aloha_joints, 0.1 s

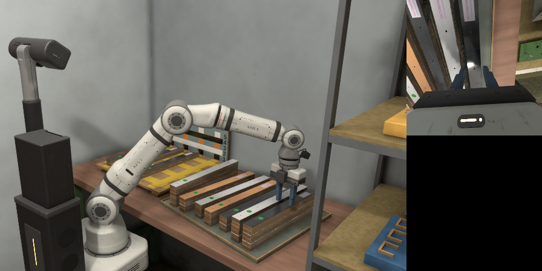R joints 56 33 71 0 76 -44, 403 -512 119, -1 0 -100, -21 -98 0, 41. Torso joints 313. Base. Camera -692 -918 694, 79 54 -30, 57 -82 2
[0.979, 0.577, 1.245, -0.003, 1.325, -0.768, 0.37, 0.313, 0.000, 0.000, 0.000]

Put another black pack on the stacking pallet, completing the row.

[0.979, 0.584, 1.272, -0.004, 1.291, -0.768, 0.37, 0.313, 0.000, 0.000, 0.000]
